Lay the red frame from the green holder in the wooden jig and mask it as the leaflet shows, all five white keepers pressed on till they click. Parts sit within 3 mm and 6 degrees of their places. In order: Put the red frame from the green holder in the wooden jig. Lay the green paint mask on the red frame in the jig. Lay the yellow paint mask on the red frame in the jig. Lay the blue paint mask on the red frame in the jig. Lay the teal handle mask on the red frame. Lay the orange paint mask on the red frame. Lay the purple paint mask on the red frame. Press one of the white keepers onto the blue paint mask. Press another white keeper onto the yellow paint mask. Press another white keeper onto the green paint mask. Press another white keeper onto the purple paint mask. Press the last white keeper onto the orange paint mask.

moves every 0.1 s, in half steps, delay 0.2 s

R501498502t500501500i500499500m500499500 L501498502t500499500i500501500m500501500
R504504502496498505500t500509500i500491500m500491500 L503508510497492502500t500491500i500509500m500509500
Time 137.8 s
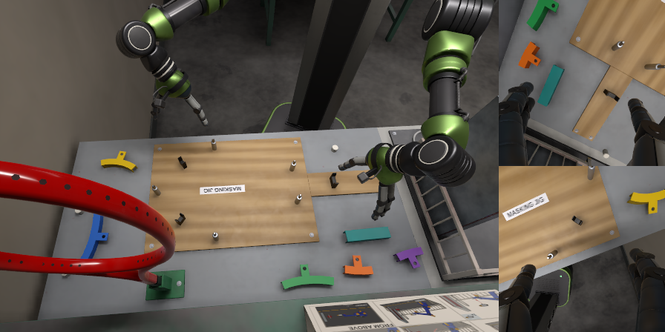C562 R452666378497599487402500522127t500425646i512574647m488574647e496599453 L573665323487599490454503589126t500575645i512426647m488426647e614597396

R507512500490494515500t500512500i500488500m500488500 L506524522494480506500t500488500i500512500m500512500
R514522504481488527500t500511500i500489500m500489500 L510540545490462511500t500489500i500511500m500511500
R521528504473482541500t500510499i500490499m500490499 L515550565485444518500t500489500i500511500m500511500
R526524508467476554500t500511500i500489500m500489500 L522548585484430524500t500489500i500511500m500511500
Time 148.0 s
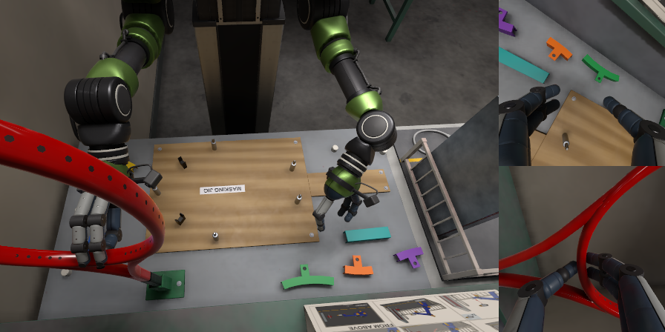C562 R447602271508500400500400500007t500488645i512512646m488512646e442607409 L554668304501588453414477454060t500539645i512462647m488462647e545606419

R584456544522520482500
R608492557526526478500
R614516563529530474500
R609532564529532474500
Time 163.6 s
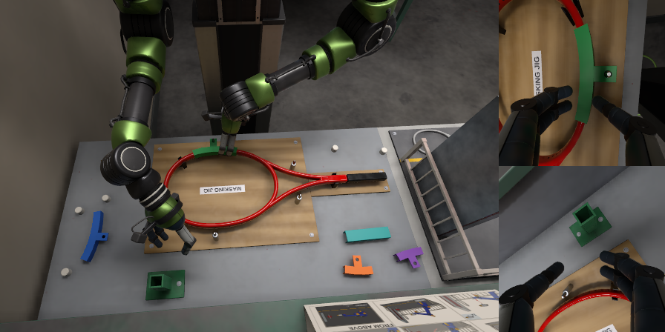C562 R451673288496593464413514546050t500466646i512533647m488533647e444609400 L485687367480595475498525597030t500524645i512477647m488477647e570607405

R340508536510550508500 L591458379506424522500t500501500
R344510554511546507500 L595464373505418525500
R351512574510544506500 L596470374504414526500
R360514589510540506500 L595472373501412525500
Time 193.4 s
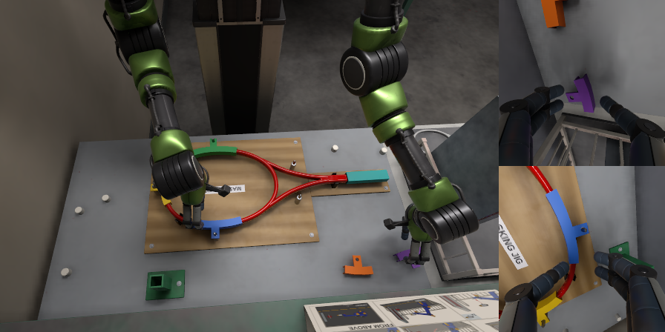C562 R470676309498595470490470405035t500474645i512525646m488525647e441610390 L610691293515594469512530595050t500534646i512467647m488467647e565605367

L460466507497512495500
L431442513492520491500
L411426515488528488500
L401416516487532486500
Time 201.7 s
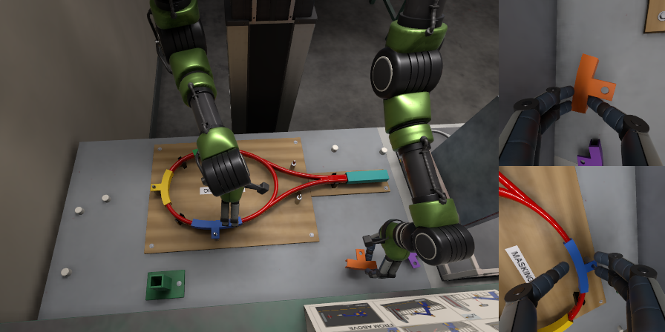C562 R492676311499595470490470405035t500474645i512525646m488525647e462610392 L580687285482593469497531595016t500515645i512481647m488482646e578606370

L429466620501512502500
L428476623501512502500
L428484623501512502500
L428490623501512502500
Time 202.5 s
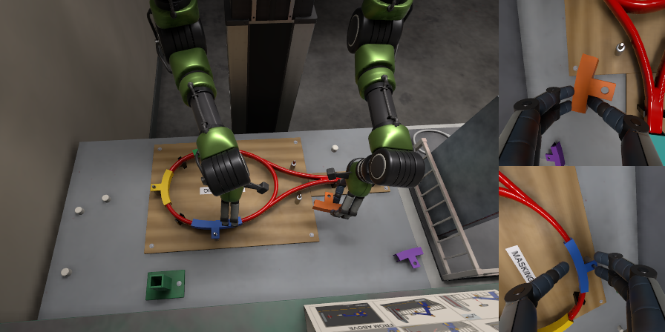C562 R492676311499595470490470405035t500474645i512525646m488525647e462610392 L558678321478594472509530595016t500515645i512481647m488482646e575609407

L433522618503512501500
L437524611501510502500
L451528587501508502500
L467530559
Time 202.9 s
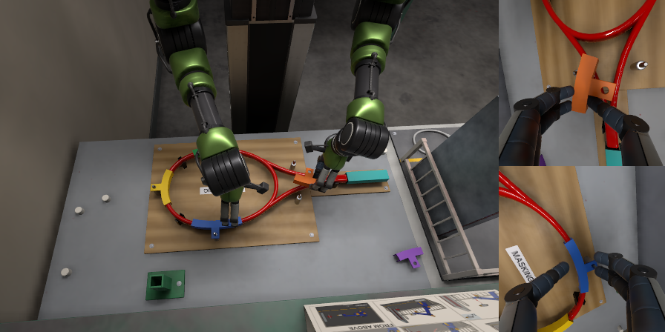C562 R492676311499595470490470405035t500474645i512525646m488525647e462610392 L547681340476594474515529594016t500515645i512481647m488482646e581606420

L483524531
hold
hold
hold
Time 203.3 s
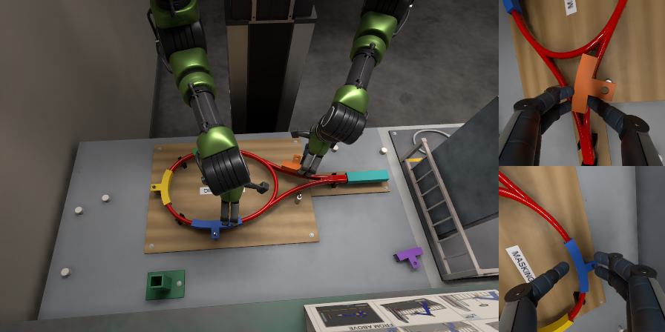C562 R492676311499595470490470405035t500474645i512525646m488525647e462610392 L542685349475594475517529594016t500515645i512481647m488482646e585605423

L499500503
hold
L499500503501500502500
L498504501504502502500
L499512498506502503500
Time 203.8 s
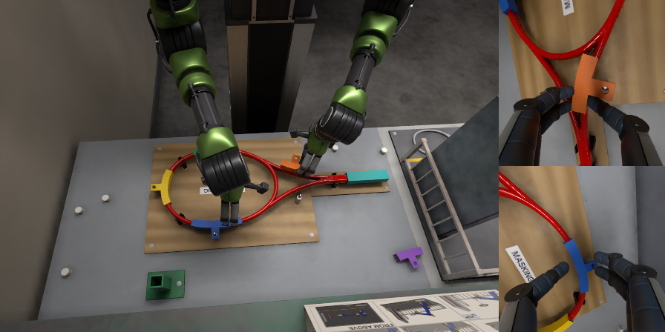C562 R492676311499595470490470405035t500474645i512525646m488525647e462610392 L542686349475594476517529594016t500515645i512481647m488482646e585605423

L499520498
L500526500
L498528501
L498530501
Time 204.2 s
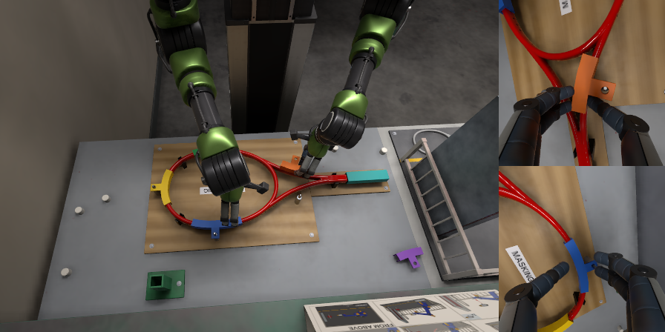C562 R492676311499595470490470405035t500474645i512525646m488525647e462610392 L542688349473594478517527595016t500515645i512481647m488482646e584606421

L498530501
L501528502
L501520502
hold
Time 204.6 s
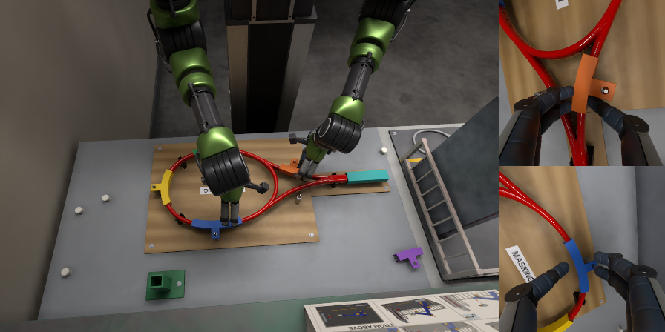C562 R492676311499595470490470405035t500474645i512525646m488525647e462610392 L542693349473594479517526595016t500515645i512482647m488482646e583606420

hold
hold
R503496498497506495500 Lt500495498i500506498m500504499
R509492495496512489500 Lt500498500i500502500m500502500
R514490492493520481500 Lt500501500i500499500m500499500
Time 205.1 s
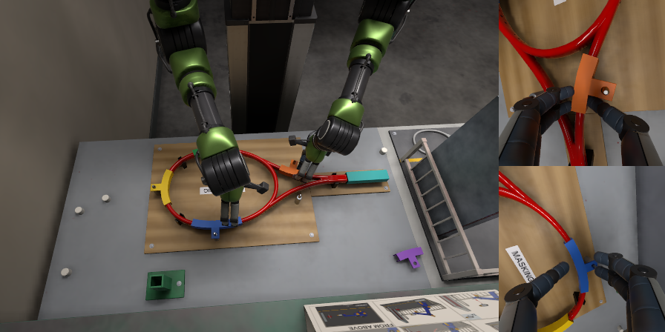C562 R492676311499595470490470405035t500474645i512525646m488525647e462610392 L542694349473594478517527595016t500515645i512482647m488482646e583606419

R517488493493526476500 L499498503t500502500i500498500m500498500
R518486492493530472500 L498480501t500503500i500497500m500497500
R517486490492532470500 L503460498t500504500i500496500m500496500
R517486490492534470500 L527448479499496498500t500514500i500489500m500488500
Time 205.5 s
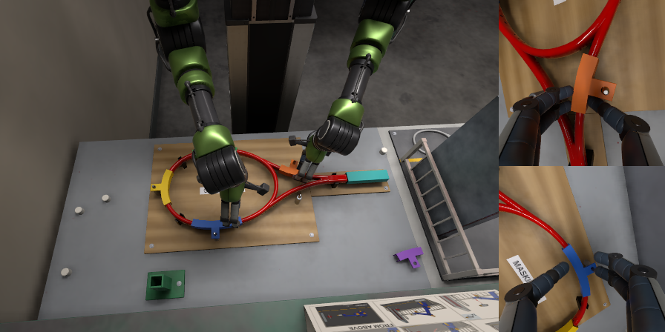C562 R494675310504594467477469408035t500474645i512525646m488525647e462609394 L542694349473594479517527595020t500517645i512480647m488480646e583606419

R517486493493534472500 L555448456500492496500t500521501i500481500m500481500
R517486493494534471500 L582462431500486493500t500527501i500475500m500475500
R517486490495532473500 L601478415501482490500t500520500i500482500m500482500
R519486489495528475500 L613494408501478490500i500490499
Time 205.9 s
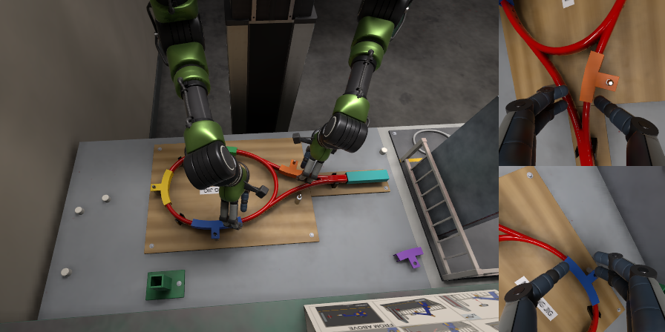C562 R497672308513591462456471415035t500474645i512525646m488525647e461609398 L547687345475594478515527595050t500533646i512466647m488466647e580606420

R521486488496522481500 L617504403502476487500
L619508402502476487500
R510492497499506494500 L619510402504476486500
L617512403504474486500
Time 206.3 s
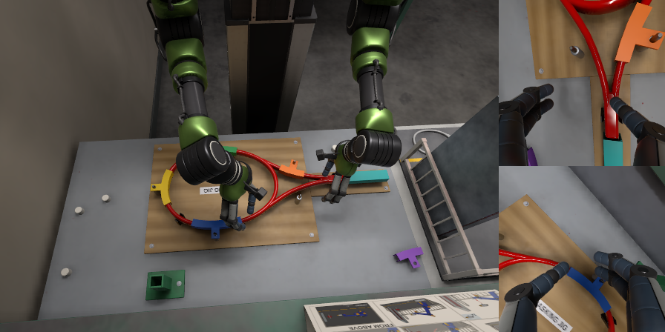C562 R500670306518589457440475424035t500474645i512525646m488525647e461609400 L564686330482595476506525597079t500549645i512453647m488452647e574609409

R501498502 L617512403505474485500
L617510403506474487500
L619510402506476487500
L619510402507476489500
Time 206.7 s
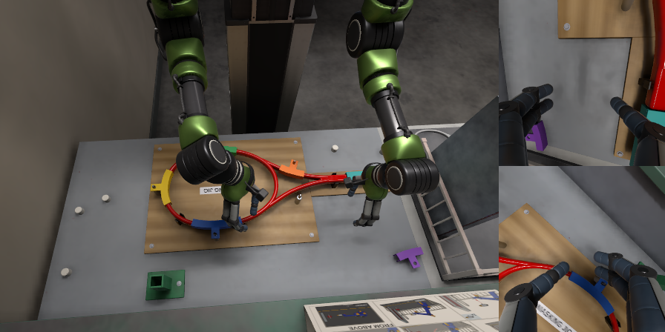C562 R501670305519588457439476425035t500474645i512525646m488525647e461609400 L582688315491597477494523597080t500549645i512452646m488452647e575610391

L617510403507478489500
L614508405507478491500
L608506411507482491500
L592504428504486495500
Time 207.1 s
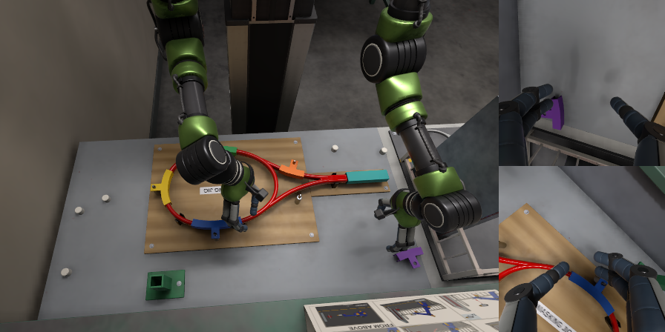C562 R501670305519588457439476425035t500474645i512525646m488525647e461609400 L601690299499598480483519597080t500549645i512452646m488452647e582606370

L568502446502490496500
L540500470
L520498486
hold
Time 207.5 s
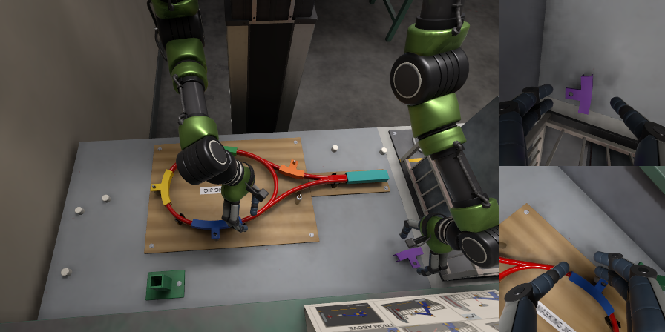C562 R501670305519588457439476425035t500474645i512525646m488525647e461609400 L615691288503599483476517595080t500549645i512452646m488452647e590598354

hold
hold
hold
L499516503502500499500t500496500i500505500m500504500
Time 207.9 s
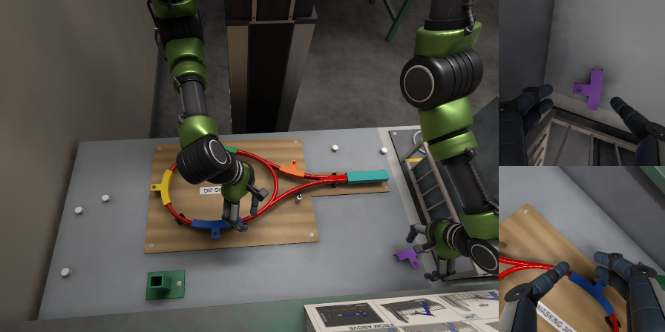C562 R501670305519588457439476425035t500474645i512525646m488525647e461609400 L617691286504598483475517595080t500549645i512452646m488452647e591597353

L499534505t500495500m500505500
L499546505t500495500i500505500
L499548503t500495500i500505500m500505500
L499544503t500495500i500505500m500505500
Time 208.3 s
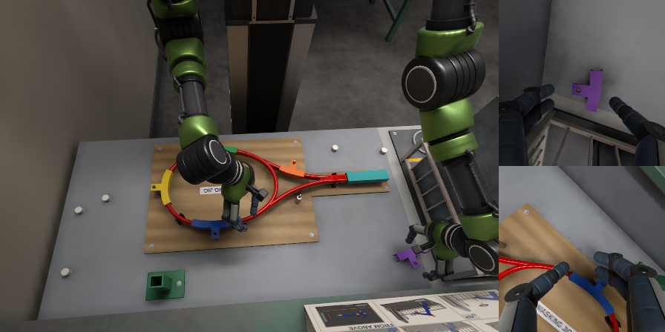C562 R501670305519588457439476425035t500474645i512525646m488525647e461609400 L617694287504599484475517595073t500546645i512456646m488455647e592596350

L499534503t500495500i500505500m500505500
L499520503t500495500i500505500m500505500
Lt500495500i500505500m500505500
Lt500495500i500505500m500505500
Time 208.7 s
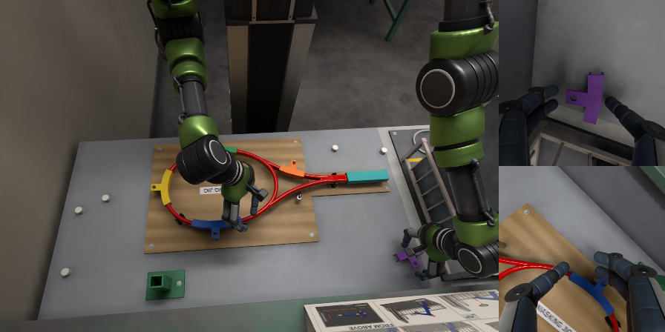C562 R501670305519588457439476425035t500474645i512525646m488525647e461609400 L617701287504599484475517595062t500540645i512461646m488461647e595590343

Li500505500m500505500
Lt500495500i500505500m500505500
L498502501t500495500i500505500m500505500
Li500505500m500505500
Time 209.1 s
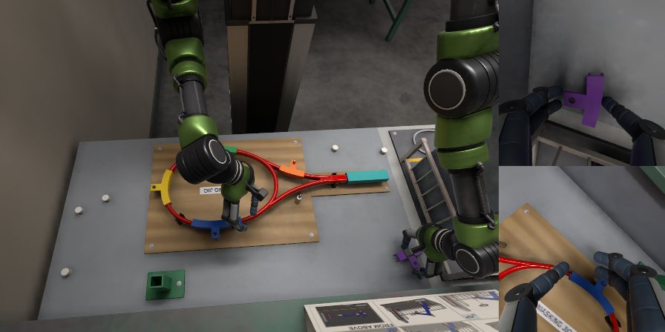C562 R501670305519588457439476425035t500474645i512525646m488525647e461609400 L617702287504599484475516595052t500536645i512467646m488466647e595589341

Lt500501500i500499500m500505500
Lt500497500i500502500m500502500
Lt500494499i500504499m500504499
Lt500490498i500507498m500506498
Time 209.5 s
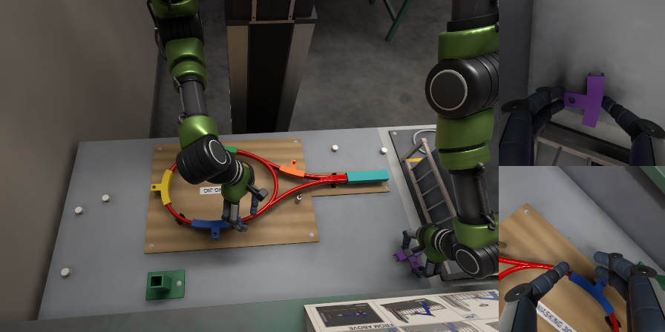C562 R501670305519588457439476425035t500474645i512525646m488525647e461609400 L617702287504599484475516596048t500534645i512469647m488469647e595589341

Li500506499
L498496501t500491499i500506499m500507499
L500474496497500499500
L497448490m500507499
L477420488496498498500
L449402493494496497500
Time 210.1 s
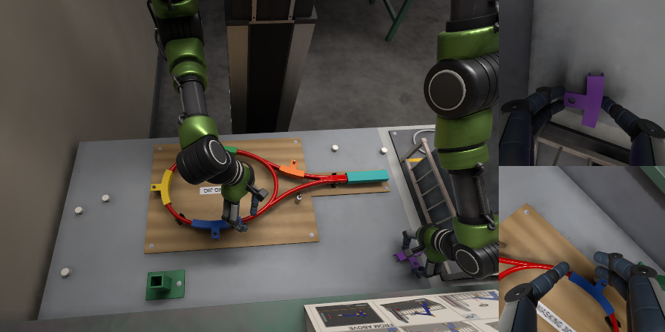C562 R501670305519588457439476425035t500474645i512525646m488525647e461609400 L617701286504599484475517595046t500533645i512470646m488470647e594592345

L416406498491494496500
L389418505488492495500
L370440511486492496500
L360458517486492496500
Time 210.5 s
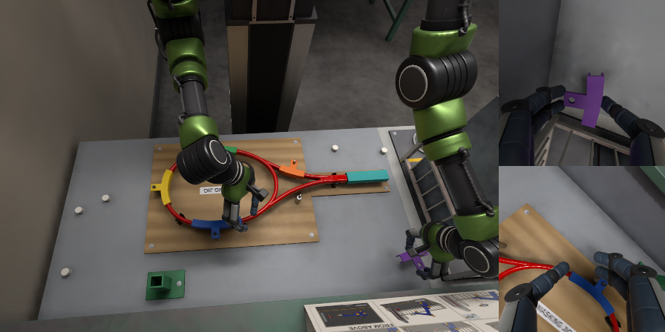C562 R501670305519588457439476425035t500474645i512525646m488525647e461609400 L609687284506598481473520594046t500533645i512470646m488470647e585601359

L356472527488490500500
L356478536489490502500
L361484547493490504500
L363488559496492505500
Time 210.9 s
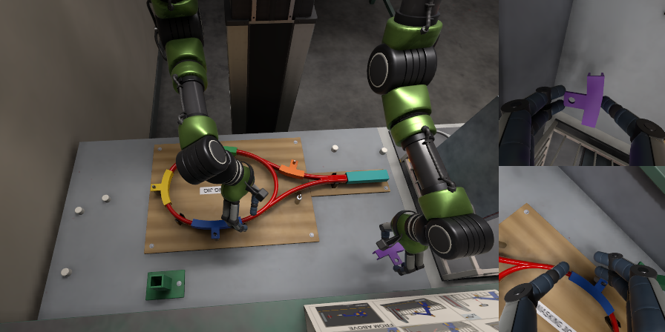C562 R501670305519588457439476425035t500474645i512525646m488525647e461609400 L588680287510596474469527591046t500533645i512470646m488470647e577606371

L371492573499492505500
L377496583501492506500
L386498595503492505500
L394502604507494505500
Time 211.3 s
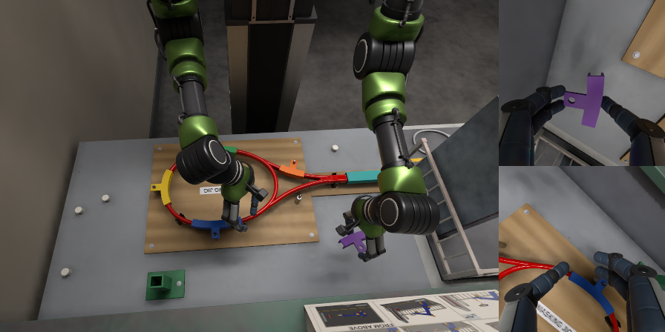C562 R501670305519588457439476425035t500474645i512525646m488525647e461609400 L566678296510596472464529589046t500533645i512470646m488470647e573609382

L403504612510494506500
L414508618512494505500
L425514621514494504500
L434522617513494502500
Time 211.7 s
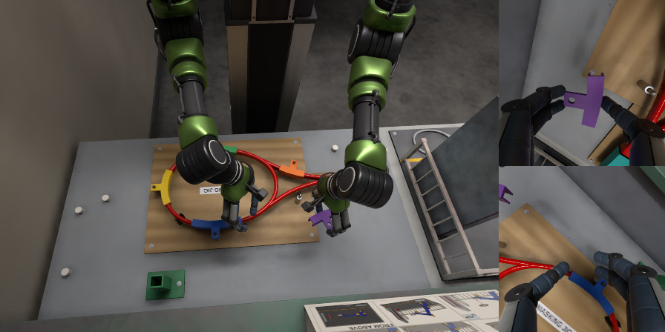C562 R501670305519588457439476425035t500474645i512525646m488525647e461609400 L549679312509597476460525588046t500533645i512470646m488470647e573610394

L453530595513496502500
L471538566
L485532534
hold
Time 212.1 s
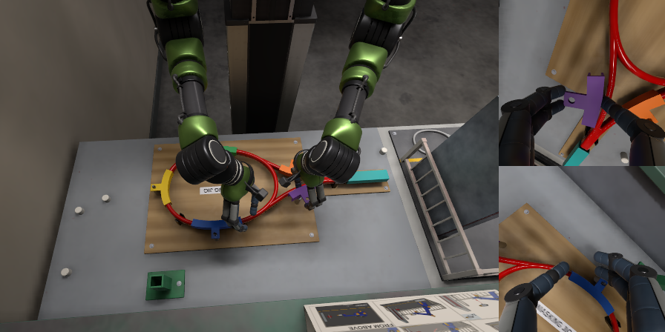C562 R501670305519588457439476425035t500474645i512525646m488525647e461609400 L540682329509598483458519588046t500533645i512470646m488470647e576610401

hold
hold
hold
hold
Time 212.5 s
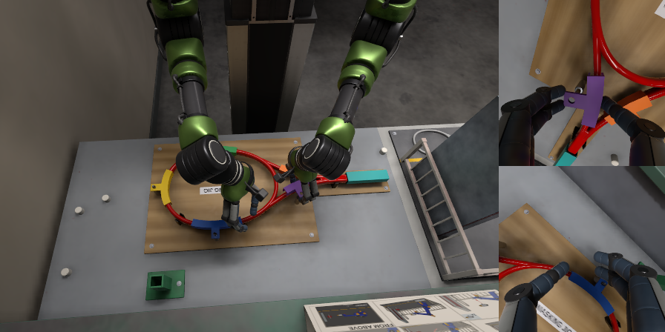C562 R501670305519588457439476425035t500474645i512525646m488525647e461609400 L538686331508598484457518589046t500533645i512470646m488470647e576610401

L502512503
L503526505501500497500
L503534505
L500534504
L499532503
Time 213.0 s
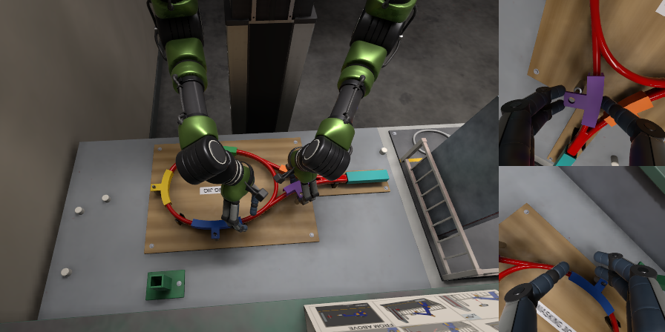C562 R501670305519588457439476425035t500474645i512525646m488525647e461609400 L539688332509598485457518589046t500533645i512470646m488470647e576610401

L499528503
L501520502
hold
hold
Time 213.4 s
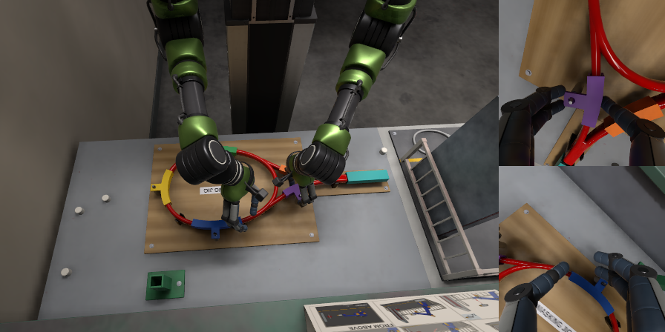C562 R501670305519588457439476425035t500474645i512525646m488525647e461609400 L539693332509598485458518589046t500533645i512470646m488470647e576610400

L499502503500498500500
hold
hold
hold
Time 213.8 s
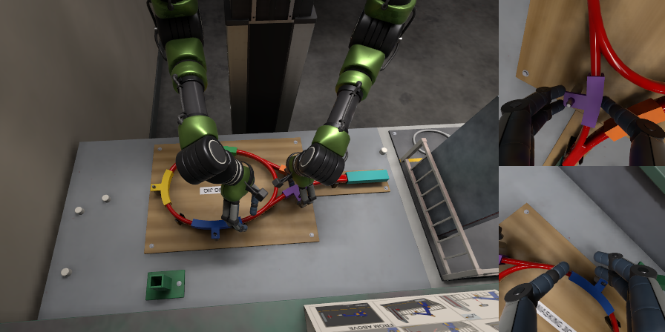C562 R501670305519588457439476425035t500474645i512525646m488525647e461609400 L539694332509598485457518589046t500533645i512469646m488469647e576610399

R480502505498498504500t500495500i500505500m500505500 Lt500494499i500505500m500506499
R454508508492496510500t500493500i500507500m500507500 L500502500t500498500i500502500m500502500
R418514514484492516500 Lt500501500i500499500m500499500
R386520518479488524500 L500498500t500502500i500498500m500498500
R361526524476484535500 L501482502t500503500i500497500m500497500
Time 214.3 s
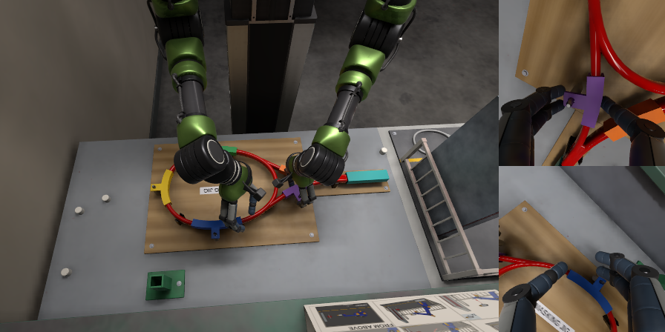C562 R497671306517588455440473424044t500469645i512529646m488530647e461608403 L539694332509598485457517589047t500533645i512469647m488469647e575610399

R347528525478478541500 L501460502t500504500i500496500m500496500
R340528527481474546500 L501436502t500507500i500493500m500493500
R337528526485470550500 L499420503t500505500
R334528525492466553500 L499420503
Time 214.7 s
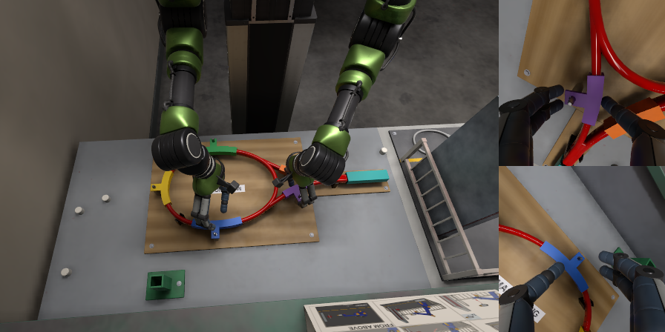C562 R475675308507584446454455424048t500467645i512532646m488532647e465607411 L539691332509598485457518588054t500537645i512465647m488465647e576610401

R335528523499462554500 L499428503i500498500
R333530524510458552500 L501452502
R332528522518456550500
R332528522527456547500
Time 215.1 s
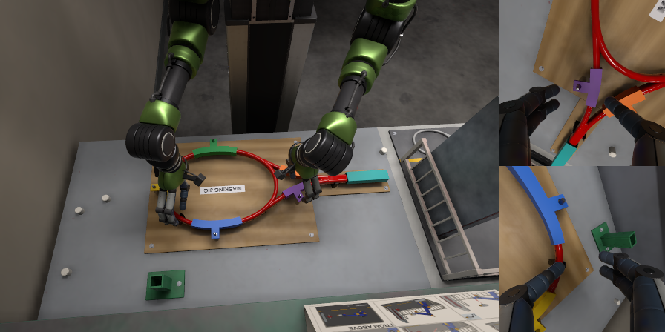C562 R449679312496581442483442420048t500467645i512532646m488532647e471607411 L539679332509598485457518588063t500541645i512461647m488461647e577609403

R332528522534456543500 L501496502
R333526519543458537500
R331526520547458533500
R331526520552462525500
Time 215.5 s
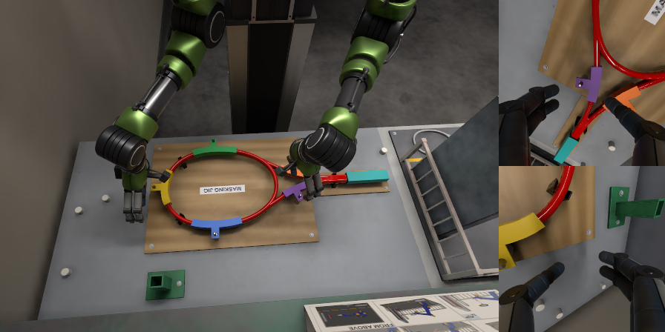C562 R423684315490587451517453413048t500467645i512532646m488532647e470609399 L539677332509598485457518588063t500541645i512461647m488461647e577609403

R333524519553464520500
R341522517552468514500
R356520515547474509500
R384514512535482505500
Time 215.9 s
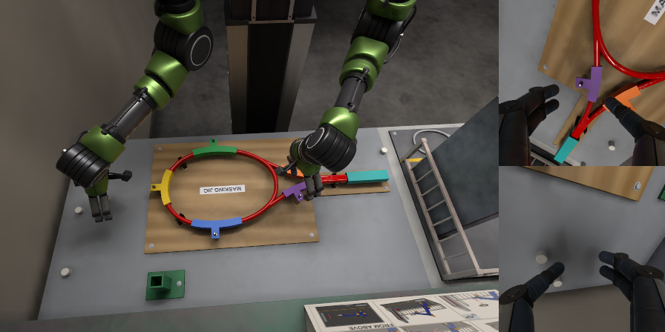C562 R396689318486595473540481411048t500467645i512532646m488532647e459609382 L539677332509598485457518588063t500541645i512461647m488461647e577609403

R418510511524488505500
R451504508
hold
hold
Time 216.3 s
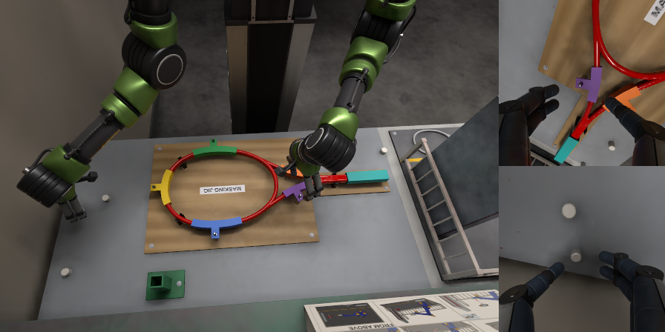C562 R378692320486598490550498413048t500467645i512532646m488532647e449607371 L538677332510598485457518588063t500541645i512461647m488461647e577609403

hold
hold
hold
R502516499t500505500i500495500m500495500
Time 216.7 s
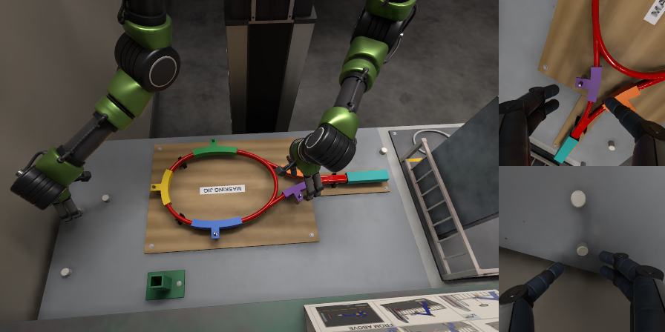C562 R377692321485598491550500414048t500467645i512532646m488532647e448607371 L539677332509598485457518588063t500541645i512461647m488461647e577609403

R502534499
R502546499m500495500
R503548501t500504500i500496500m500494500
R503542501500500500500t500504500i500496500m500494500
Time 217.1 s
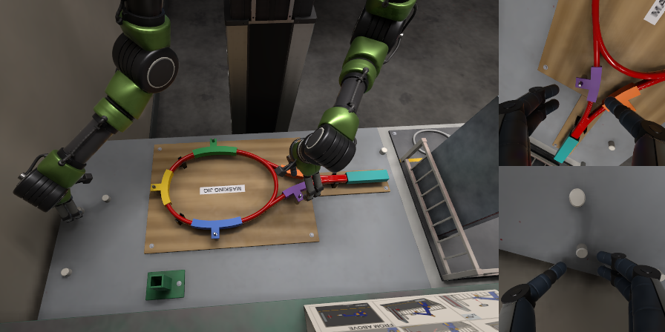C562 R377696320485598491550500414040t500471645i512527646m488528647e447606369 L538677332509598485457518588063t500541645i512461647m488461647e577609403

R501536502t500504500i500496500m500494500
Rt500504500i500496500m500494499
R501510502t500504500i500496500m500494499
Rt500504500i500496500m500495500
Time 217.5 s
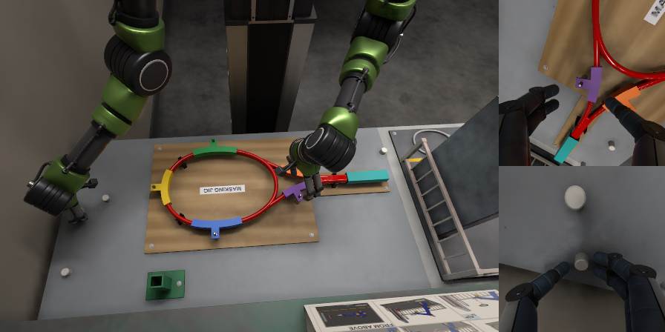C562 R377702320485598491550500414030t500476645i512523646m488521647e444605366 L538677332509598485457518588063t500541645i512461647m488461647e577609403

Rt500504500i500496500m500496500
Rt500504500i500496500m500496500
Rt500504500i500496500m500495500
Rt500504500i500496500
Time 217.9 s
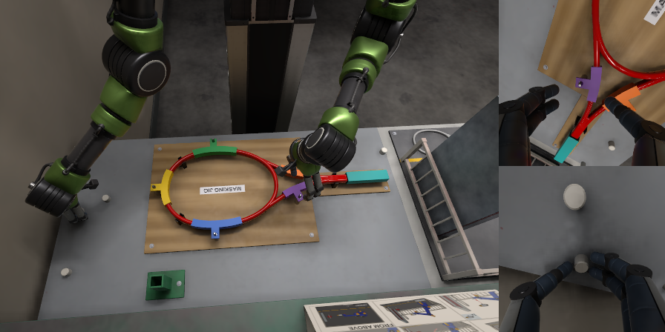C562 R377703320485598491550500414020t500481645i512519646m488516646e444605366 L539677332509598485457518588063t500541645i512461647m488461647e577609403

Rt500504500i500496500m500496500
Rt500504500i500496500m500495500
Rt500499500i500501500m500495500
Rm500495500
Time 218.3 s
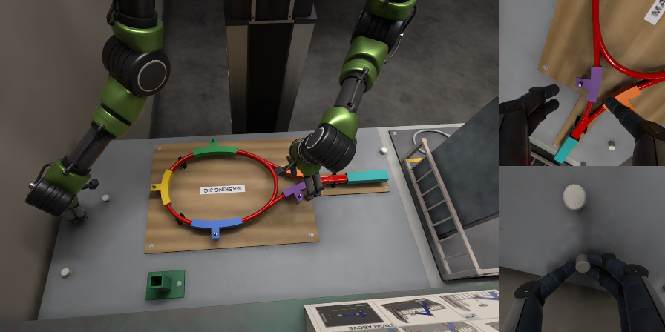C562 R377703320485598491550500414013t500484645i512516646m488511647e444605366 L539677332509598485457518588063t500541645i512461647m488461647e577609403

Rt500503499i500498500m500499499
Rt500508497i500496499m500498498
Ri500495499m500496498
Rt500507498i500494499m500494498
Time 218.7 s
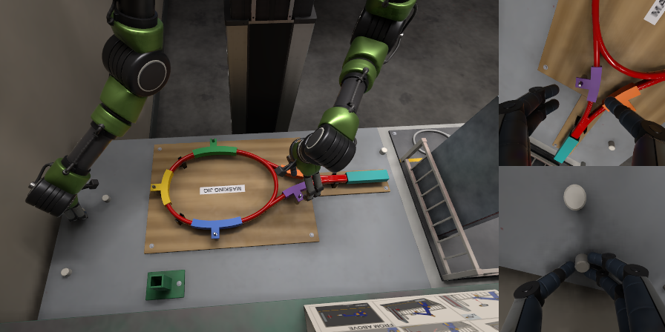C562 R377703320485598491550500414011t500485645i512516646m488510647e444605366 L539677332509598485457518588063t500541645i512461647m488461647e577609403

Ri500493498
R501496502t500507498m500494498
R505478501
R518458499500496500500i500492498
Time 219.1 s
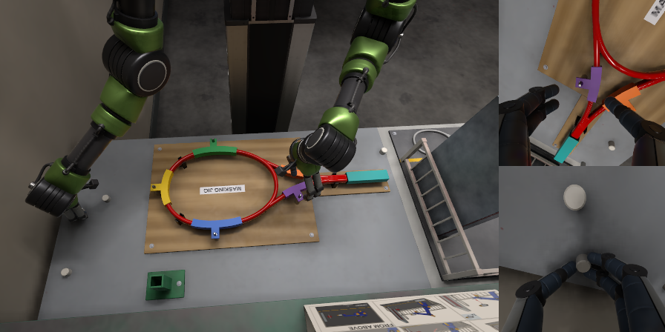C562 R377703320485598491550500414010t500486645i512516646m488508646e444605366 L539677332509598485457518588063t500541645i512461647m488461647e577609403

R552446490500486500500
R592444483500472500500
R624452478500460500500
R639458476500454500500
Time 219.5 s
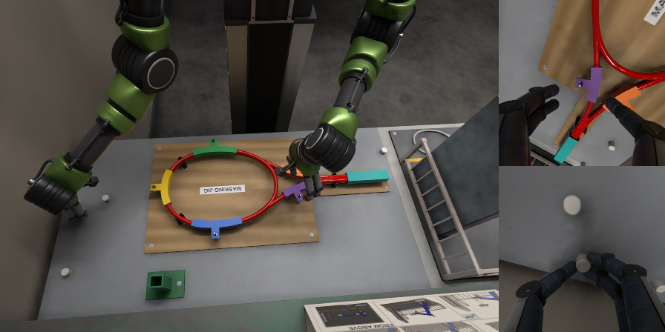C562 R383696319486599491555500417009t500486645i512515647m488508646e451607372 L538677332510598485457518588063t500541645i512461647m488461647e577609403

R643466474500450500500
R643472474499448498500
R638476475499446498500
R635478477499446498500
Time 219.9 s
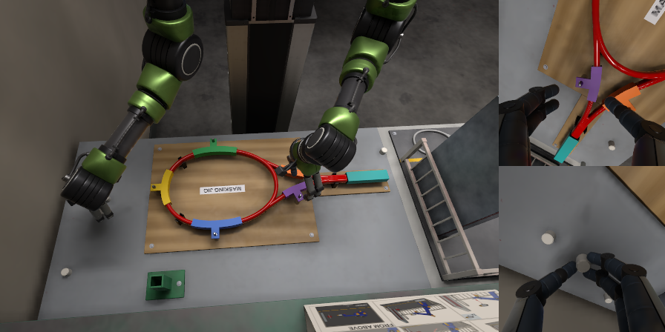C562 R405690315488598488575501434009t500486645i512515647m488508646e462610383 L539677332509598485457518588063t500541645i512461647m488461647e577609403

R632478476499446498500
R632478476499446498500
R632476476499446498500i500492496m500496498
R632476476499446498500
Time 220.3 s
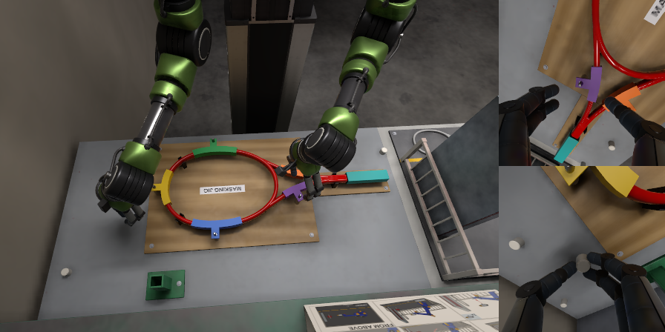C562 R425687310492599485591501458009t500486645i512515647m488508646e465610393 L539677332510598485457518588063t500541645i512461647m488461647e577609403

R634478475499446498500
R638478475499446498500
R643476474501446497500
R646476472501448497500
